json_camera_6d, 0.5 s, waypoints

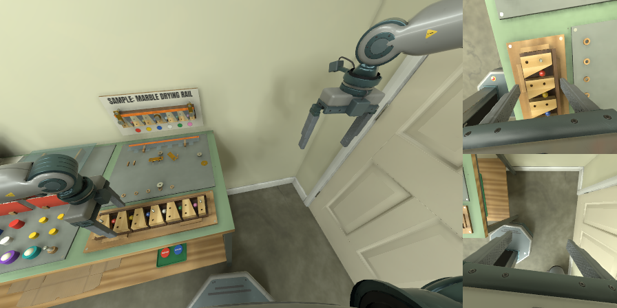R 290 -35 483, 0 70 71, 100 -5 5, 128. L -399 225 535, 0 70 72, -22 -70 68, 94. Base. Camera 599, 0 -70 -72
{"right": {"position": [0.290, -0.035, 0.483], "rotation": [-0.073, -0.713, 0.698, 0.997, -0.051, 0.052], "gripper": 0.128}, "left": {"position": [-0.399, 0.225, 0.535], "rotation": [-0.976, 0.155, -0.150, -0.216, -0.698, 0.682], "gripper": 0.094}, "base": [0.000, 0.000, 0.000]}

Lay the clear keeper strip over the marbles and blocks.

{"right": {"position": [0.290, -0.035, 0.483], "rotation": [-0.073, -0.714, 0.697, 0.997, -0.051, 0.052], "gripper": 0.128}, "left": {"position": [-0.405, 0.148, 0.582], "rotation": [-0.976, 0.155, -0.150, -0.216, -0.699, 0.682], "gripper": 0.094}, "base": [0.000, 0.000, 0.000]}
